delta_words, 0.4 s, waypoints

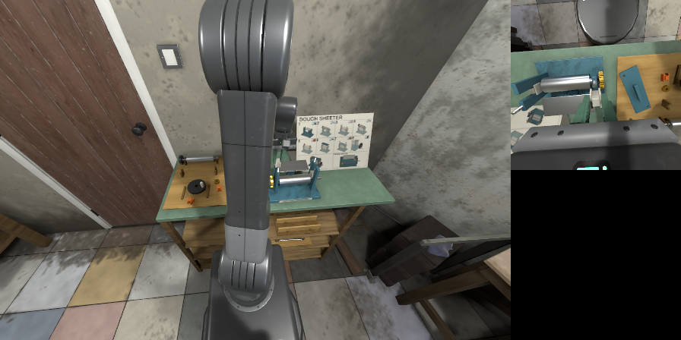R 95 473 542, -2 100 0, -99 -2 -11, 20. Base. Head -5 44. Camera 684, 0 70 71, 100 0 0

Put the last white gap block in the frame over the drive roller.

R down 37 near 1 tipaway 0 close 20 B500500500
